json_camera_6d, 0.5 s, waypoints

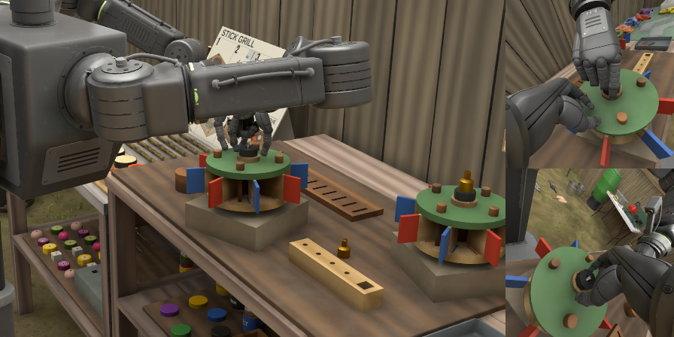R -5 -38 1589, -2 93 36, -93 -15 33, 28, tips 12 11 105, 13 67 106, 5 36 62, -9 34 55, -18 33 50. L -39 -46 1644, -2 100 -7, -100 -2 -2, 8, tips 13 -24 105, 13 -53 105, 5 -37 63, -8 -34 56, -18 -33 50. Base. Camera 705, 3 -93 -36
{"right": {"position": [-0.005, -0.038, 1.589], "rotation": [-0.360, 0.328, -0.874, -0.933, -0.148, 0.329], "gripper": 0.028, "thumb": [0.012, 0.011, 0.105], "index": [0.013, 0.067, 0.106], "middle": [0.005, 0.036, 0.062], "ring": [-0.009, 0.034, 0.055], "little": [-0.018, 0.033, 0.050]}, "left": {"position": [-0.039, -0.046, 1.644], "rotation": [0.023, -0.066, -0.998, -1.000, -0.021, -0.022], "gripper": 0.008, "thumb": [0.013, -0.024, 0.105], "index": [0.013, -0.053, 0.105], "middle": [0.005, -0.037, 0.063], "ring": [-0.008, -0.034, 0.056], "little": [-0.018, -0.033, 0.050]}, "base": [0.000, 0.000, 0.000]}

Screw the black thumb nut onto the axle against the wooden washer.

{"right": {"position": [-0.007, -0.039, 1.590], "rotation": [-0.106, 0.356, -0.928, -0.994, -0.071, 0.087], "gripper": 0.027, "thumb": [0.012, 0.011, 0.105], "index": [0.012, 0.067, 0.106], "middle": [0.005, 0.036, 0.062], "ring": [-0.009, 0.033, 0.055], "little": [-0.018, 0.033, 0.050]}, "left": {"position": [-0.039, -0.044, 1.644], "rotation": [0.023, -0.067, -0.997, -0.999, -0.024, -0.022], "gripper": 0.010, "thumb": [0.012, -0.024, 0.105], "index": [0.013, -0.056, 0.106], "middle": [0.005, -0.037, 0.062], "ring": [-0.008, -0.034, 0.056], "little": [-0.018, -0.032, 0.050]}, "base": [0.000, 0.000, 0.000]}
